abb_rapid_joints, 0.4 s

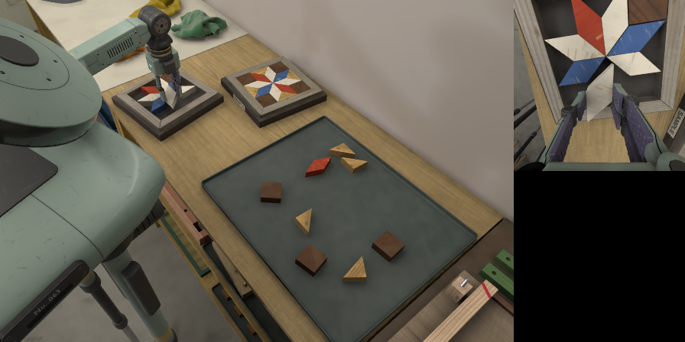R joints -83 107 81 94 72 97 -85, 657 286 87, 0 0 -100, 95 -32 0, 38. Torso joints 609. Base. Camera -35 -512 882, 54 36 -76, 55 -83 -1
MoveAbsJ [-83.0,106.8,81.1,94.1,72.5,97.1,-84.6], vmax, fine, tool0;
g_MoveTo 37.7;
Set_torso [609.2];
Set_base [0.0,0.0,0.0];

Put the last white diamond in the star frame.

MoveAbsJ [-82.9,106.5,81.9,94.2,73.2,96.7,-85.0], vmax, fine, tool0;
g_MoveTo 0.0;
Set_base [0.2,-0.2,0.0];
